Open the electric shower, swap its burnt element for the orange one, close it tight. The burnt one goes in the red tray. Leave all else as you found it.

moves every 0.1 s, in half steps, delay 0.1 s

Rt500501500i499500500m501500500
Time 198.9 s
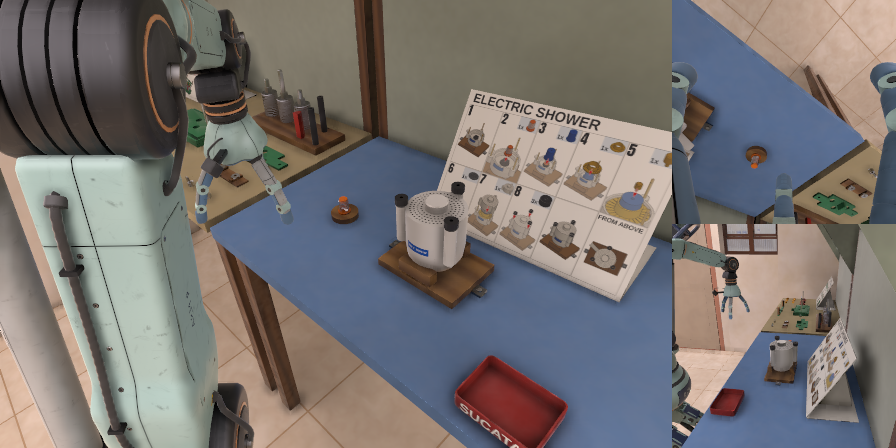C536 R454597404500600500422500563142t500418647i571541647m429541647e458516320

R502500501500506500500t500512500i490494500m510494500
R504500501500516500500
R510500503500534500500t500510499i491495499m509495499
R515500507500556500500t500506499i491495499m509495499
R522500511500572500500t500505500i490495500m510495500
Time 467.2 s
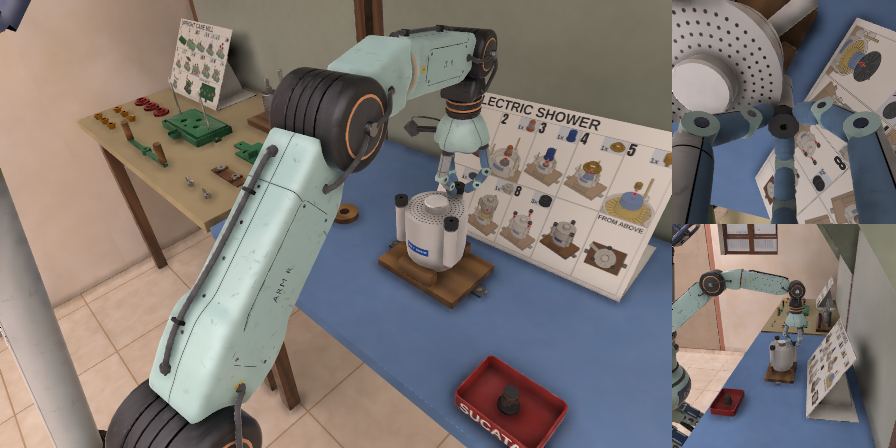C536 R546619434500600500582500557019t500482645i516508645m485509645e492548367

R500500500500608500500
R500500500500608500500
R500500500500608500500
R500500500500608500500
R500500500500608500500
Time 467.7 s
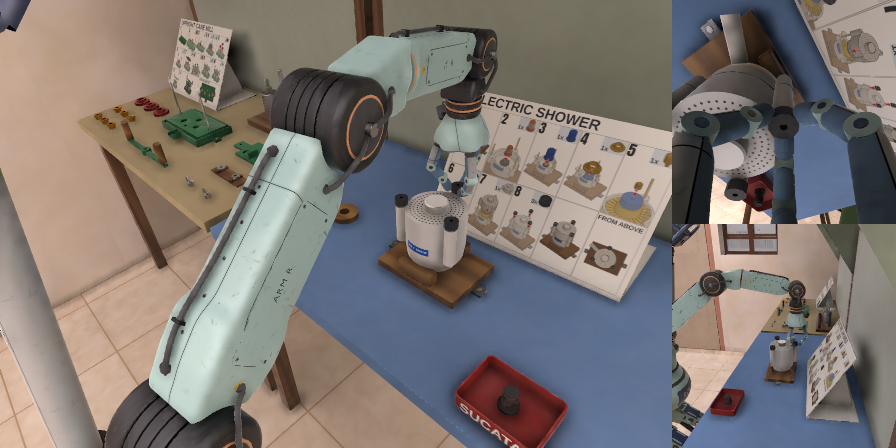C536 R546619434500600500591500459019t500482645i515508645m485509645e492548367

R500500500500608500500
R500500500500608500500
R500500500500608500500
R500500500500608500500
R500500500500608500500
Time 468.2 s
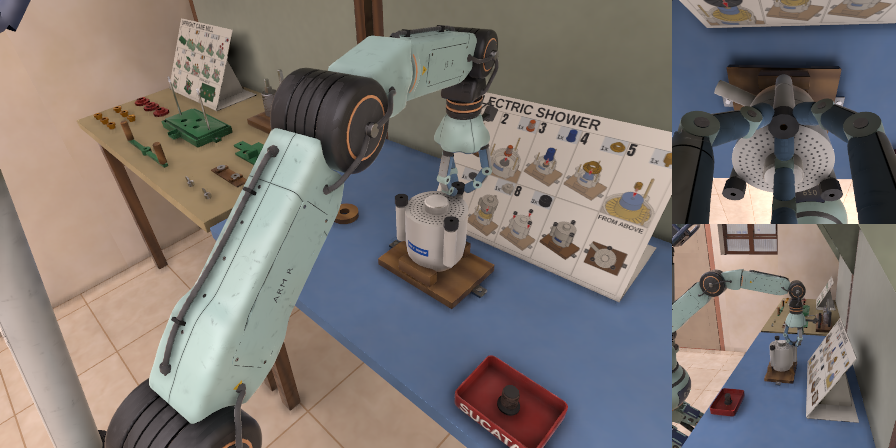C536 R546619434499600500512500401019t500482645i515508645m485509645e492548367

R500500500500600500500
R500500500500560500500
R500500500500522500500
Ri476491485m521485485
hold
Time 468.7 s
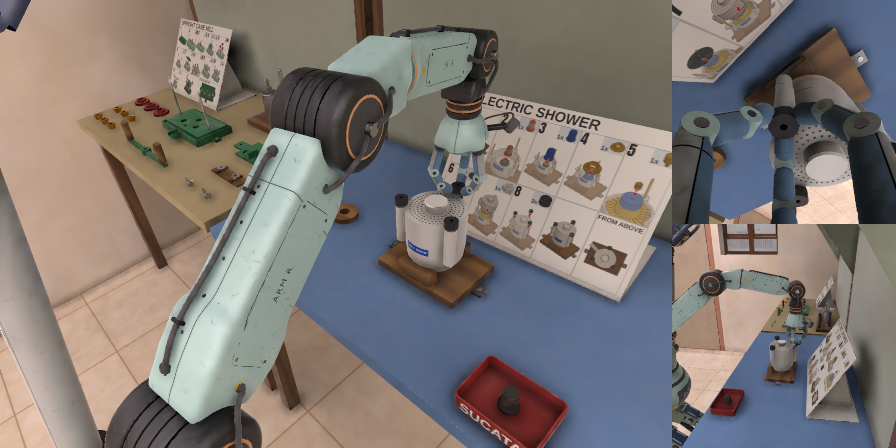C536 R546619434499600500455500411019t500482645i515508645m485509645e492548367

Rt500512494i481493490m516489490
R500498500500496500500t500504498i494497497m506496497
R500500500500492500500t500499500i501500500m500501500
R499500502500490500500t500497500i503501500m498502500
R499500502500484500500t500497500i503501500m498502500
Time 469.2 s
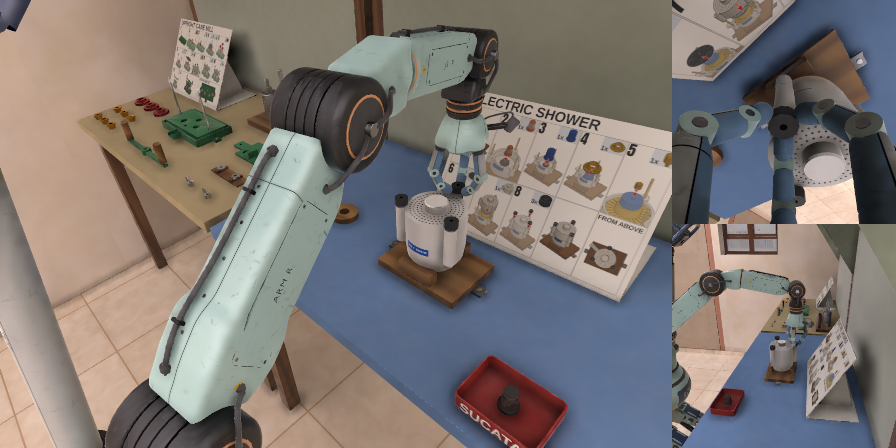C536 R546619434500600500458500409023t500480645i516509645m483509645e492548367

R500500500500448500500
R500500500500412500500
R500500500500396500500i501501500m499501500
R500500500500394500500t500498501i502502501m498501501
R500500500501392498500t500497501i503502501m497501501
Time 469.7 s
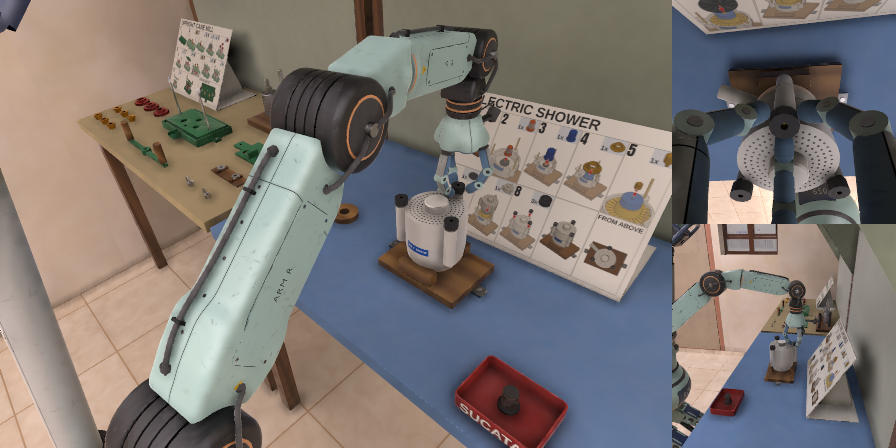C536 R546619434499600500525500403028t500478645i519511645m481511645e492548367

R500500500501392498500t500497501m497501501
R500500500500394500500
R500500500500392500500m499501500
R500500500500392500500
R500500500500392500500
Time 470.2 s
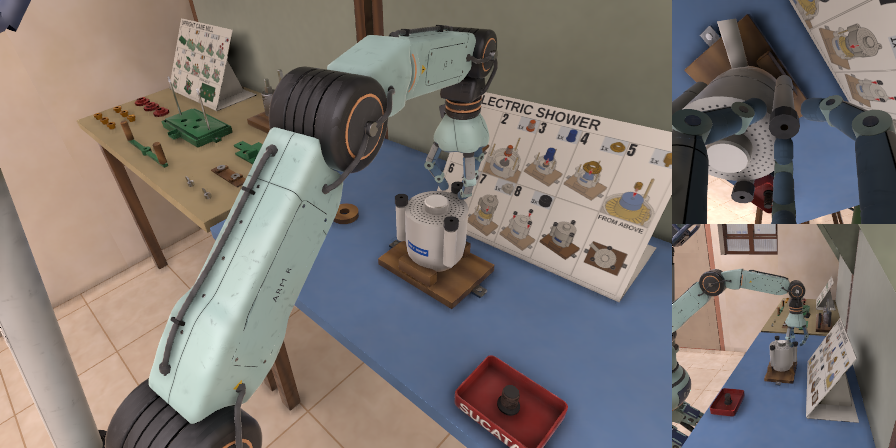C536 R546619434500600500596500472034t500475646i522512646m478512646e492548367

R500500500500394500500t500499500
R500500500500392500500
R500500500500392500500
R500500500500394500500
R500500500500394500500
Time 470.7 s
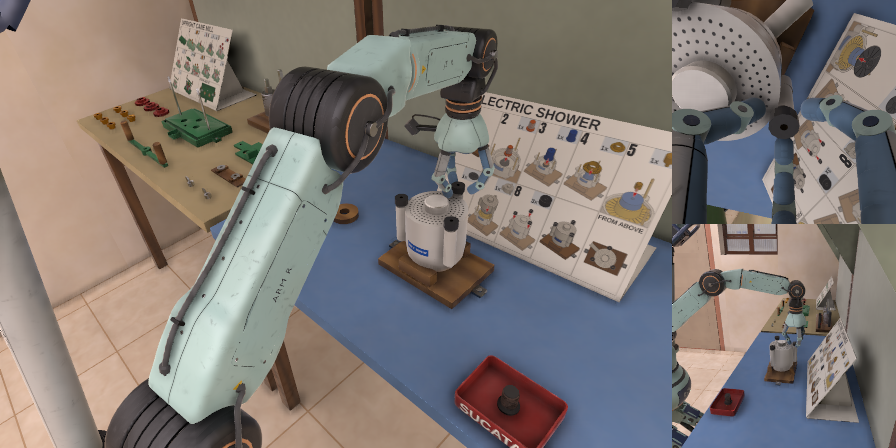C536 R546618434500600501574500567035t500474646i522512646m478513646e492548367

R500500500500392500500
R500500500500394500500
R500500500498394499500
R500500500498392499500
R500500500500392500500
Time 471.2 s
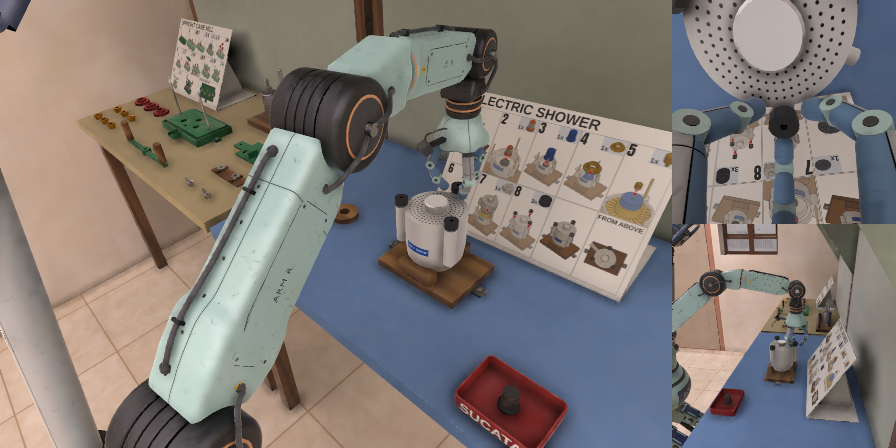C536 R546618434500600500481500598035t500474646i522512646m478513646e492548367

R500500500500392500500
R500500500500392500500
R500500500500392500500
R500500500500392500500
R500500500500394500500
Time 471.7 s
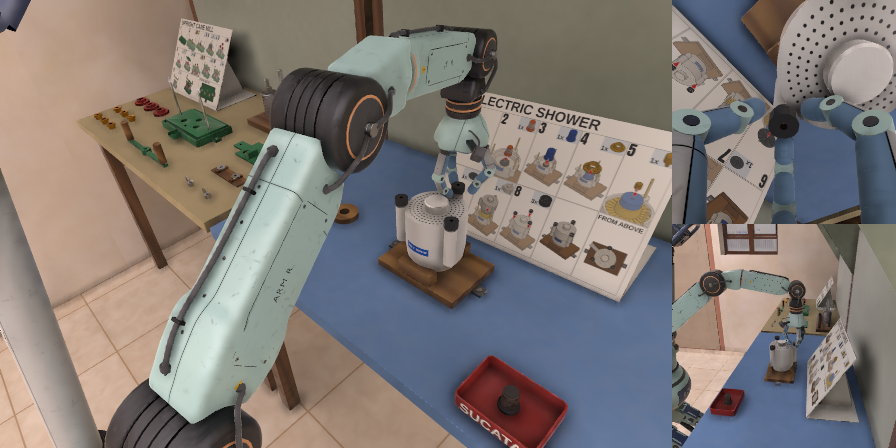C536 R546619434500600500406500534035t500474646i522512646m478513646e492548367

R500500500500400500500
R500500500500438500500
hold
hold
hold
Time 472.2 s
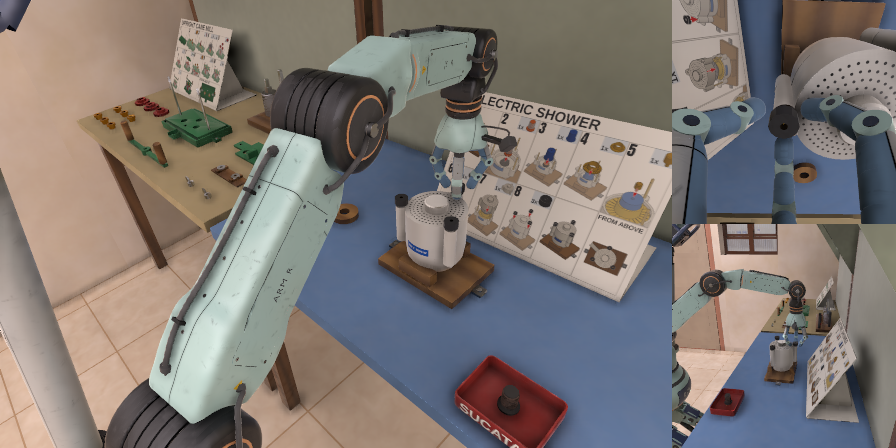C536 R546619434500600500403500477035t500474646i522512646m478513646e492548367

R500500500501502498500t500511500i491495500m509495500
R500500500501506498500t500504499i495497498m506497498
R500500500500508500500t500502500i498499500m503498500
R500500500500506500500t500501500i499499500m501499500
R500500500500506500500t500510497i488493495m511493495
R500500500500514500500t500518492i479488488m521488488
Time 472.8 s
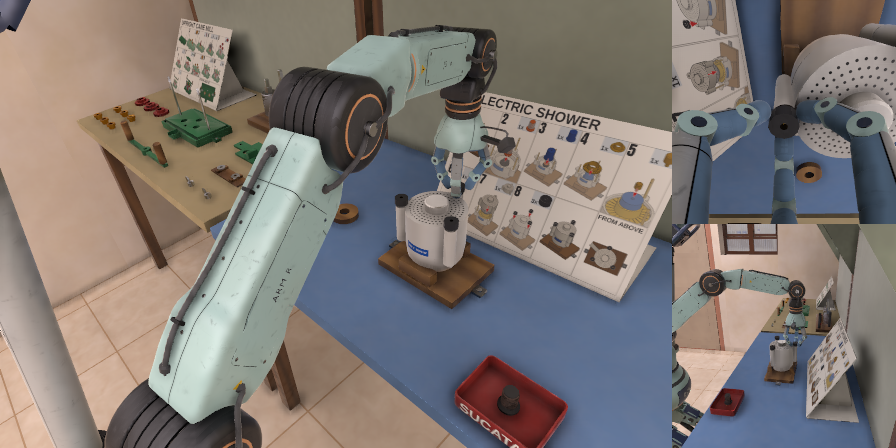C536 R546619434500600500402500481025t500479646i518510646m483510646e492548367

R500500500502544501500t500521489i475486483m525486483
R500500500502578501500i476486484m524486484
R500498500500594500500t500519490
R500498500499594502500i475488484m522485485
R500498500499596502500
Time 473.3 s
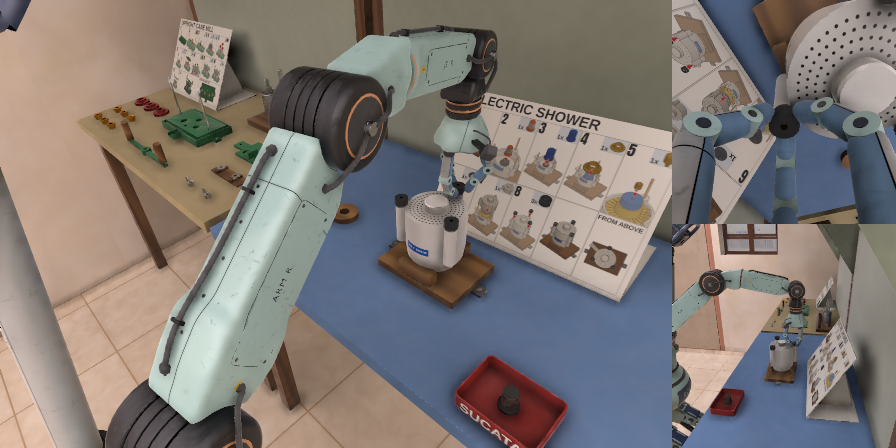C536 R546619434500600501405500532019t500482646i516507645m486510645e492548367

R498498499500596500500
R498498499500594500500
R500498500500594500500
R500498500500594500500
R498498499500594500500i474489484m521484485
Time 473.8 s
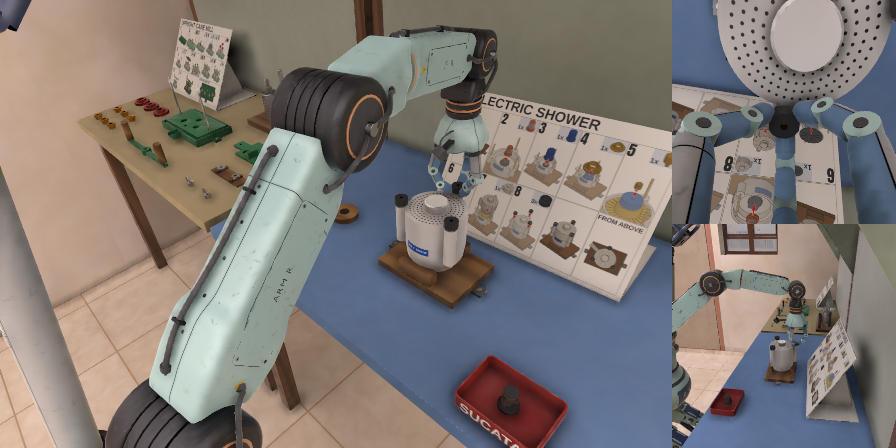C536 R546619434500600500468500595019t500482646i516508645m486510645e492548367

R498498499502594501500
R500498500502594501500
R500498500500594500500
R500498500500596500500
R500498500500596500500
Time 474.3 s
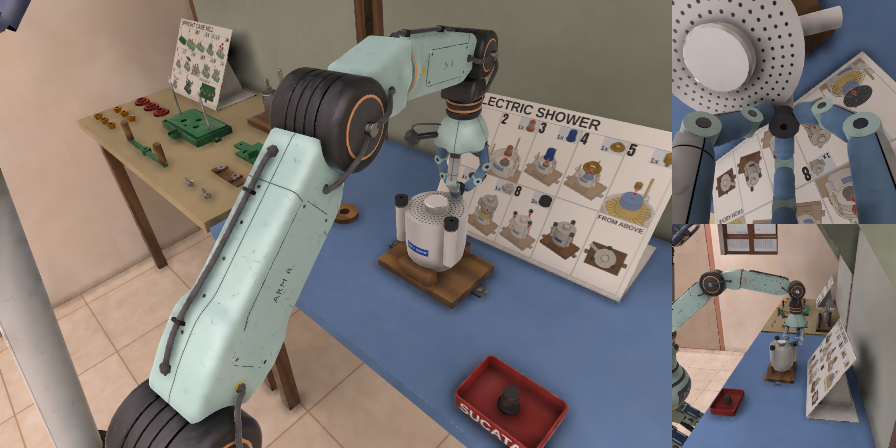C536 R546619434500600500554500584019t500482646i516508645m485509645e492548367

R500498500500594500500
R500498500500582500500
R500498500500570500500
R500498500500564500500
R500498500500564500500
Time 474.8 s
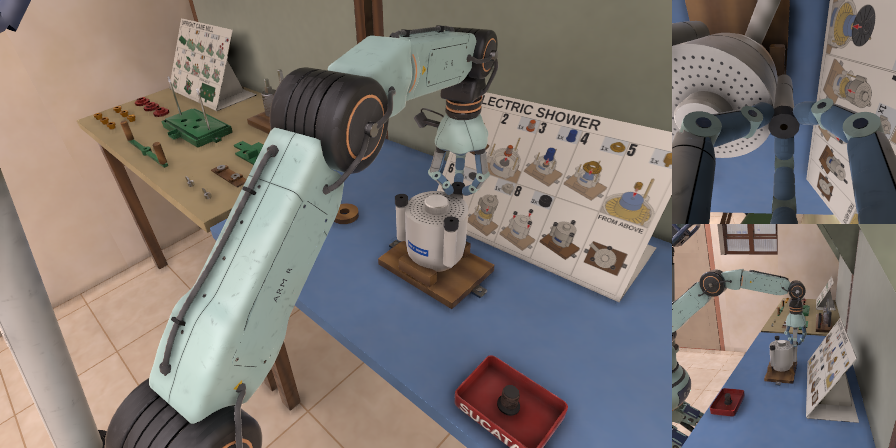C536 R546619434500600500598500519019t500482646i516508645m485509645e492548367

R500498500500562500500
R500498500500562500500
R500498500500564500500
R500498500501564498500
R500498500501564498500
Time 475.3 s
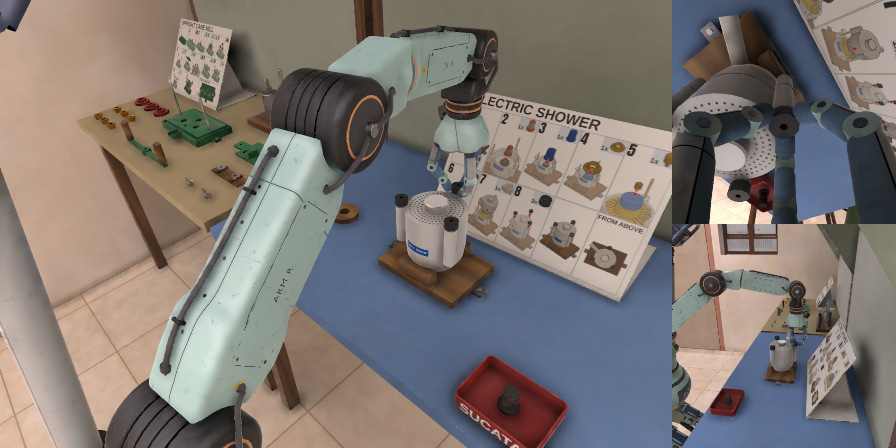C536 R546619434499600500592500460019t500482646i516508645m486510645e492548367

R500498500500564500500i474491485m520483485
R502498501500564500500
R502498501500562500500i472493484m518480485
R500498500500546500500
R500498500500530500500i472495484m517478485
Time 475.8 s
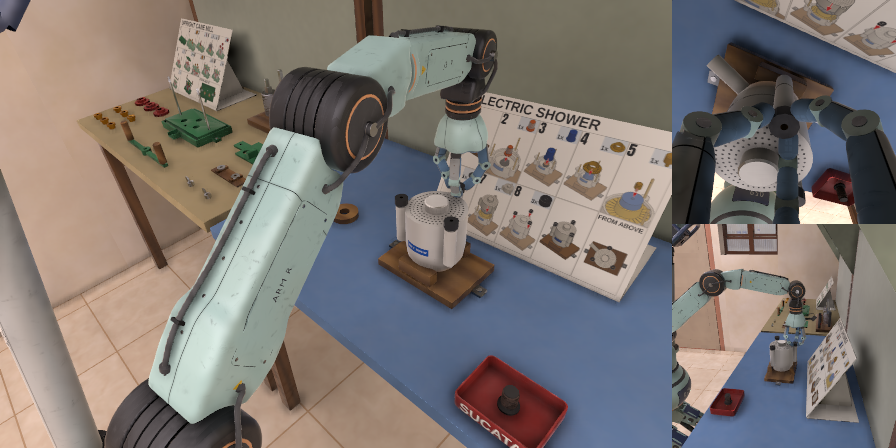C536 R546619434500600500553500415019t500482645i517505645m488512645e492548367

R500500500500498500500
Ri471496484m517477485
hold
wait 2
R500500500500500500500t501516492i475496487m515480487
Rt500507497i489498496m507492496
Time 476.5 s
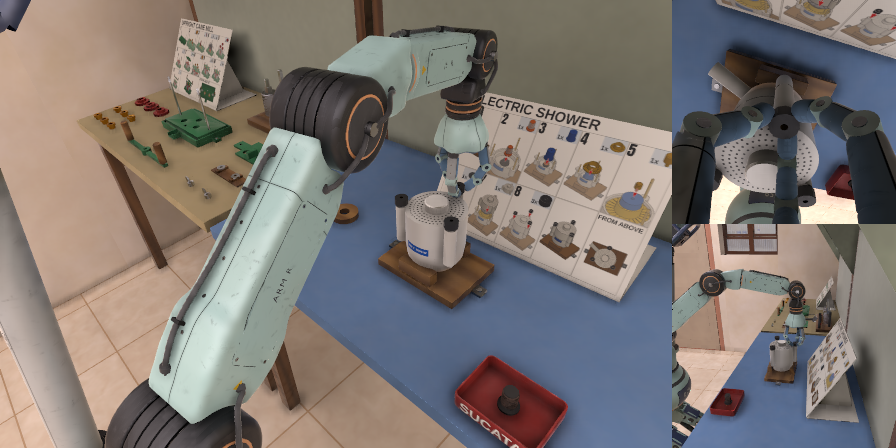C536 R546619434500600500548500413019t500482645i517506645m487511645e492548367

R500500500500500500500t500499500i501500500m499500500
Rt500497500i502501500m498501500
R500500500t500496500i503503500m496501500
Rt500492500i505506500m491502500
R500498500t500494501m493501501
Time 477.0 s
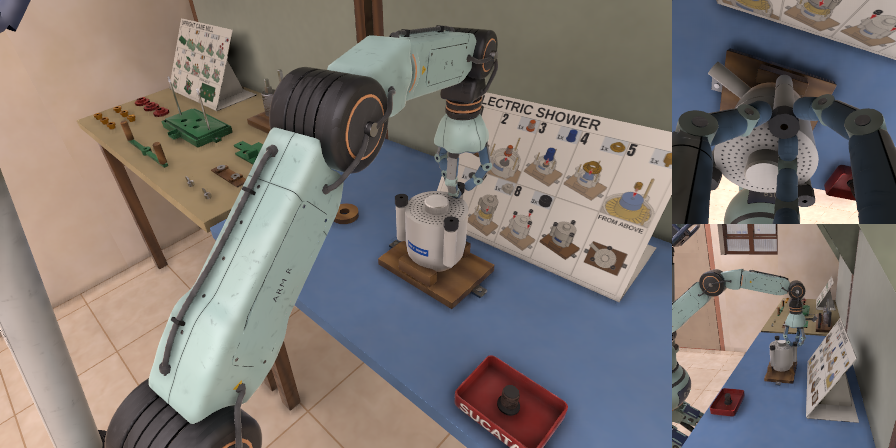C536 R546619434500600500549500413025t500479646i519507646m485513646e492548367

R500488500t500485501i513510501m485506501
R500474500t500475501i521514501m477512501
R498446496t500477500i520513500m478511500
R492422491
R480408474
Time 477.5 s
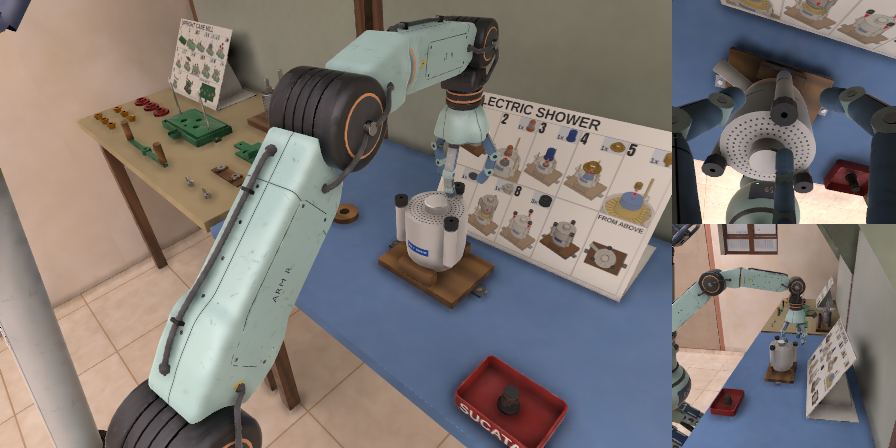C536 R546612434500600500549500413077t500452647i539522647m461523647e491547366

R464406455i503502500
R446420433t500499500m499501500
R437446420
R436476417
R443502425
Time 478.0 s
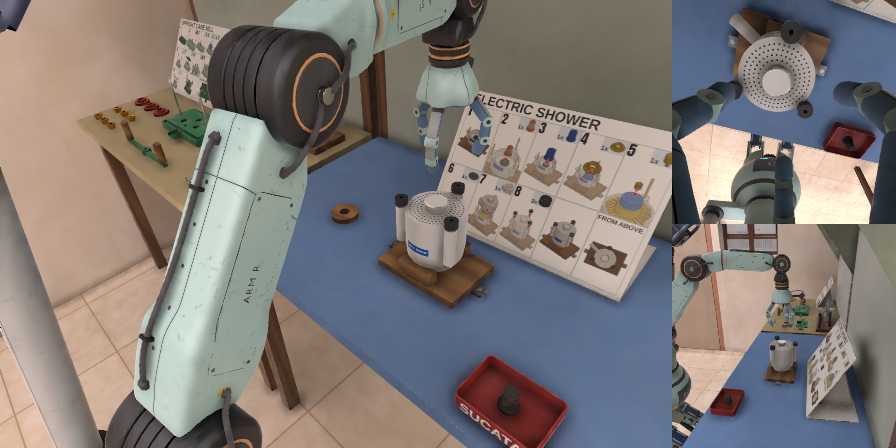C536 R534591420500600501549501413090t500447647i546526646m454526647e480531352

R456516446
R474520468
R489514486
hold
hold
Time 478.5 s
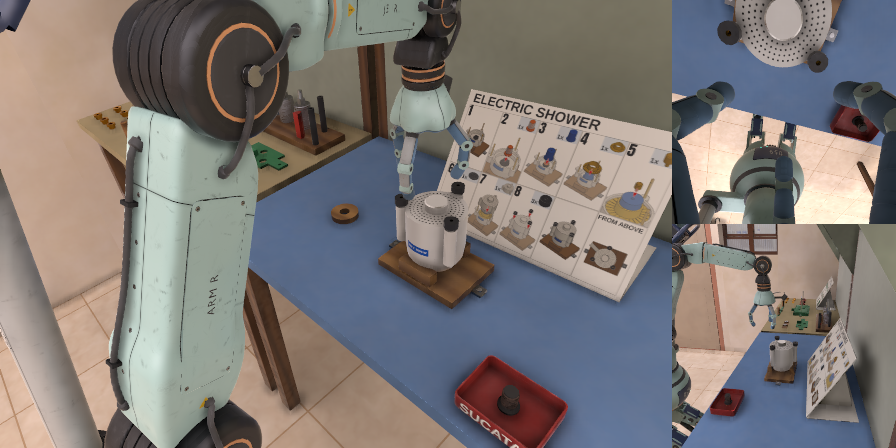C536 R524594407500600500549500413090t500447647i546526646m454526647e470522340

R500502500
hold
R500500500
hold
hold
hold
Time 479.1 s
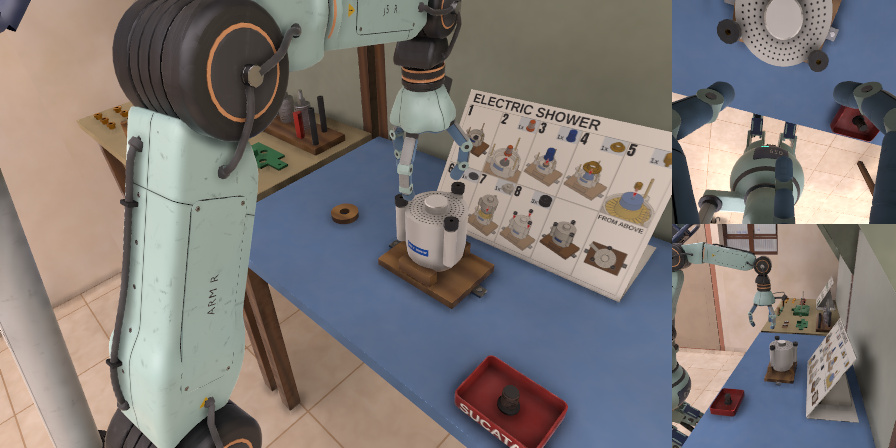C536 R524594407500600500549500413090t500447647i546526646m454526647e470522340

hold
hold
hold
hold
hold
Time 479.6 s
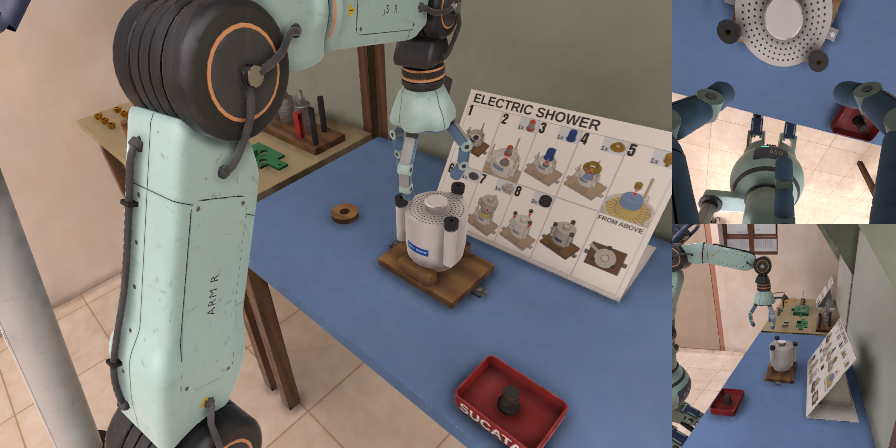C536 R524594407500600500549500413090t500447647i546526646m454526647e470522340

done
